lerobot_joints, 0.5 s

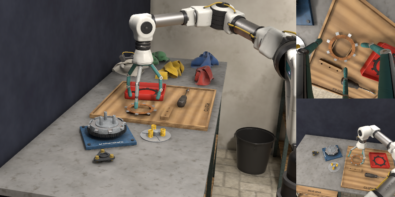R joints 117 50 -111 85 -77 85 -57, 600 -263 59, 0 0 -100, -2 -100 0, 137, tips 0 -94 199, 56 33 200, -56 32 200. Torso joints 257. Base. Camera 274 1241 609, 18 -92 -34, -98 -20 2
{"j1.pos": 116.9, "j2.pos": 49.9, "j3.pos": -111.4, "j4.pos": 85.2, "j5.pos": -77.2, "j6.pos": 85.3, "j7.pos": -56.5, "grip.pos": 78, "thumb_x.pos": 0.0, "thumb_y.pos": -94.1, "thumb_z.pos": 199.1, "index_x.pos": 56.4, "index_y.pos": 32.7, "index_z.pos": 199.8, "middle_x.pos": -56.1, "middle_y.pos": 32.3, "middle_z.pos": 199.9, "t1.pos": 256.9, "forward.pos": 0.0, "left.pos": 0.0, "turn_left.pos": 0.0}

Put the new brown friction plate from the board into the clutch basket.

{"j1.pos": 113.9, "j2.pos": 50.2, "j3.pos": -111.8, "j4.pos": 85.8, "j5.pos": -78.9, "j6.pos": 82.2, "j7.pos": -56.1, "grip.pos": 78, "thumb_x.pos": 0.0, "thumb_y.pos": -94.1, "thumb_z.pos": 199.1, "index_x.pos": 56.0, "index_y.pos": 32.9, "index_z.pos": 199.8, "middle_x.pos": -56.5, "middle_y.pos": 31.9, "middle_z.pos": 199.8, "t1.pos": 256.9, "forward.pos": -0.1, "left.pos": 0.1, "turn_left.pos": 0.0}
